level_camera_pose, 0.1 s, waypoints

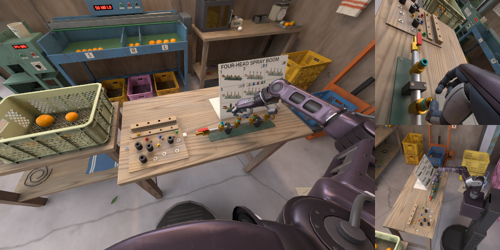R 255 462 411, 3 100 0, -93 3 36, 6, tips 15 25 91, 16 51 92, 5 37 55, -9 35 49, -18 34 45. Base. Head -9 52. Camera 567, 0 79 61, 100 0 0
R564616353503600500407503536006t500500500i500500500m500500500r500500500l500500500 B500500500 E500500

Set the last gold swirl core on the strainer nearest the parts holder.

R561613352502600500407502538007i499501500m500500505r500498503l500500502
